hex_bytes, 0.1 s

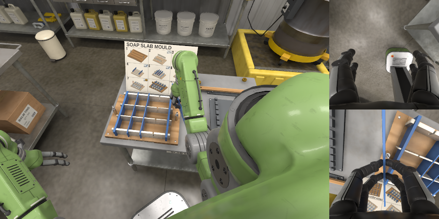R 76 623 468, 1 100 0, -97 1 -26, 0, tips 18 -6 146, 18 7 146, -18 7 146, -18 -7 146. L -468 643 153, 0 100 0, 84 0 55, 126, tips 18 74 147, 18 -74 147, -18 -74 147, -18 74 147. Base. Head -33 55. Camera 771, 0 82 57, 100 0 0

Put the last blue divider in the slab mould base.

7D390B8097FA80B8F2FF9800800800800800800800800800800800800800800800800800800000800800800800800800800800800800800800800800800800800
